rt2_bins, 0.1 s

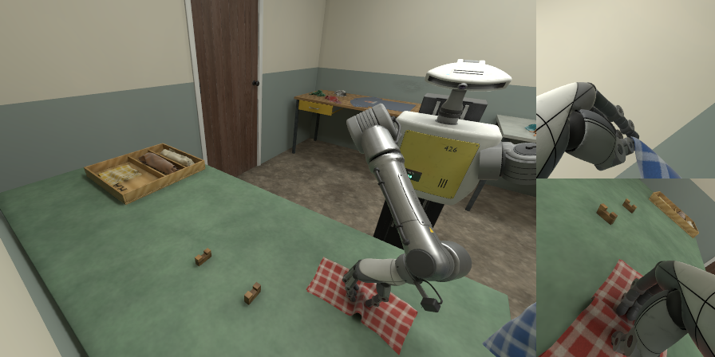R 635 -37 836, 0 -3 -100, 6 -100 3, 23, tips 16 33 133, 25 71 135, 6 73 135, -11 72 132. L 683 244 1237, 74 -20 -64, -62 17 -77, 0, tips 19 -52 131, 27 -61 136, 6 -51 132, -11 -53 131. Base. Camera 1102 -21 1410, -71 -50 -50, -59 81 3

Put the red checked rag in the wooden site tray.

0 128 128 128 128 128 128 254 129 133 126 128 125 127 128 126 127 128 127 128 128 128 128 128 128 128 255 128 128 128 128 128 128 128 128 128 128 128 128 128 128 128
